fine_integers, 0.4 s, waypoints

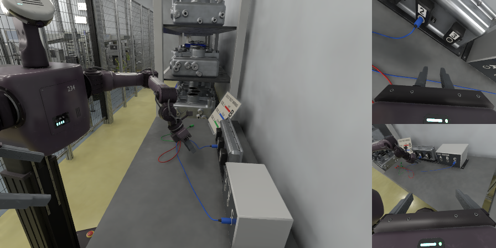R 333 -302 1174, 46 69 -56, 73 -65 -21, 110. L 539 245 956, 53 10 -84, 55 -80 24, 31. Base. Camera 677 -549 1433, -19 90 -40, 97 22 3
33259,-30247,117369,-22195,-8462,-10228,11000,53885,24541,95597,27822,9579,8508,3124,0,0,0

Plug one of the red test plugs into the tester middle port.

33257,-30224,117386,-22212,-8462,-10218,11000,47983,38802,94348,26125,14022,8272,3124,17,-4,-1
